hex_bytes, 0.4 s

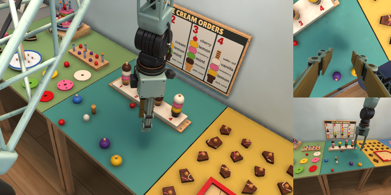R 59 737 686, 1 100 1, 17 1 -99, 59. Camera 883, 6 67 74, 100 -9 0

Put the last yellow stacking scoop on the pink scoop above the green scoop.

49FA759E7800800800AAC
